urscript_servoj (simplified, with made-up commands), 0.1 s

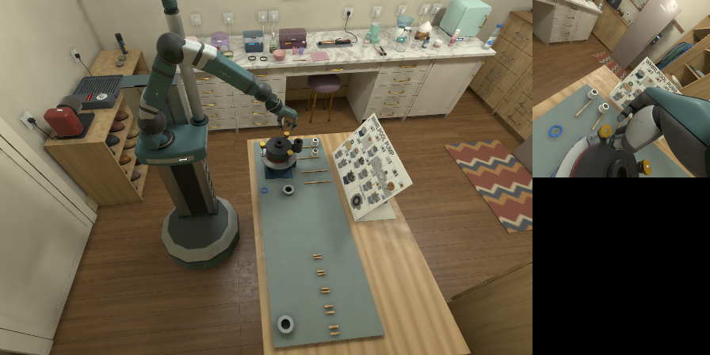R joints -89 23 104 16 0, 52 586 1108, 0 0 -100, 1 100 0, 18, tips 15 24 125, 15 70 126, 6 44 74. Torso joints 720. Base. Camera 985 396 1921, -62 6 -78, 10 99 0
servoj([-1.5573, 0.4035, 1.8164, 0.2783, -0.0054])
rq_move(207)
set_thumb([0.015, 0.024, 0.125])
set_index([0.015, 0.070, 0.126])
set_middle([0.006, 0.044, 0.074])
set_torso([0.720])
set_base([0.000, 0.000, 0.0000])

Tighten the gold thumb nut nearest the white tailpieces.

servoj([-1.5664, 0.4207, 1.8260, 0.2514, 0.0035])
set_middle([0.006, 0.043, 0.075])
set_base([0.000, 0.000, -0.0004])
